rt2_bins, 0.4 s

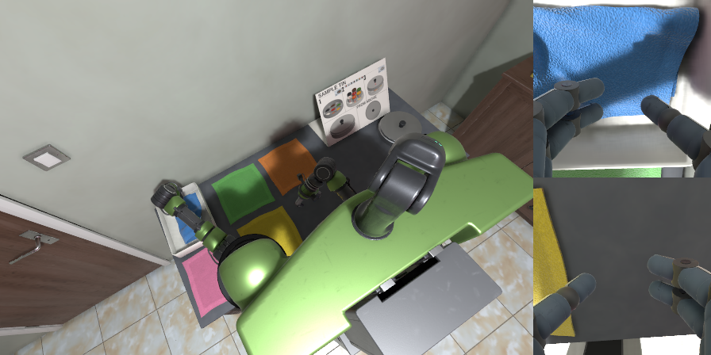R 321 -92 892, 0 -1 -100, 0 -100 1, 43, tips 0 -30 145, 12 29 146, -12 29 146. L 645 404 866, 0 0 -100, 99 -17 0, 30, tips 0 24 145, 12 -23 147, -12 -23 147. Base. Camera -17 188 1980, 44 -15 -89, -50 -86 -10

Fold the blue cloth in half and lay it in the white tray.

0 142 142 132 128 128 128 169 128 128 128 128 128 128 128 128 128 124 131 134 135 126 76 194 128 128 128 128 128 128 128 128 128 128 128 128
